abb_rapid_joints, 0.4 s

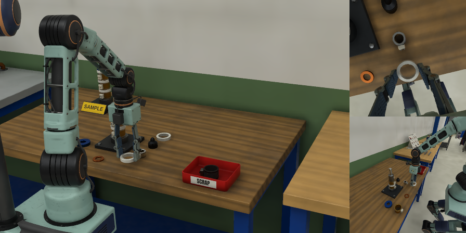R joints -21 10 -17 123 4 48 3, 402 33 53, 0 0 -100, -2 -100 0, 57. Torso joints 217. Base. Camera -904 -821 818, 82 42 -38, 44 -90 -4
MoveAbsJ [-20.9,9.6,-17.1,122.8,3.6,48.2,2.8], vmax, fine, tool0;
g_MoveTo 56.8;
Set_torso [217.2];
Set_base [0.0,0.0,0.0];

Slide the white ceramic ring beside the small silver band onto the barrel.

MoveAbsJ [-22.2,4.8,-16.2,111.4,1.3,64.4,6.7], vmax, fine, tool0;
g_MoveTo 51.1;
Set_base [0.0,0.1,0.0];
